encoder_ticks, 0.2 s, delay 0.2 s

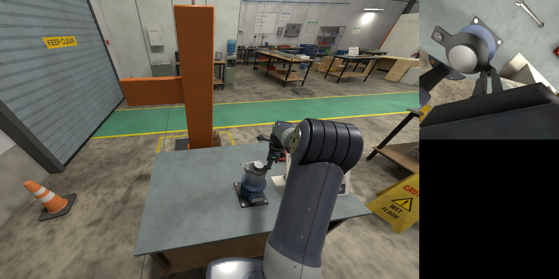R joints 13 39 74 0 67 98, 553 -117 1021, 1 -1 -100, 93 -36 1, 12. Torso joints 541. Base. Camera 28 159 1580, 79 6 -61, 8 -100 0
2199,2487,2885,2045,2815,3165,12,541,0,0,2048

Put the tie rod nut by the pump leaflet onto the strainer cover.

2199,2484,2884,2047,2820,3570,0,541,0,0,2048
